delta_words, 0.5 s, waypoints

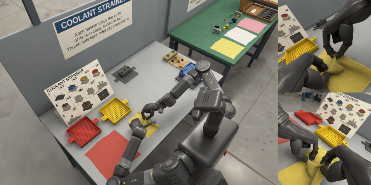R 53 1144 770, -17 96 -24, -92 -7 39, 0, tips 16 43 122, 23 58 124, 6 58 124, -10 43 56, -22 42 51. L 12 1173 717, 23 95 20, 45 8 -89, 1, tips 17 -42 122, 24 -57 125, 6 -59 124, -10 -42 56, -22 -42 51. Base. Camera 1188, 0 75 66, 100 0 0

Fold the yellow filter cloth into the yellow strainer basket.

R right 2 up 14 away 1 open 1t500508497i499494498m500495498r500500499l501499501 L left 2 up 13 near 2 tipaway 0 close 1t500490496i499507498m500506498r500501501l501501501 B500500500
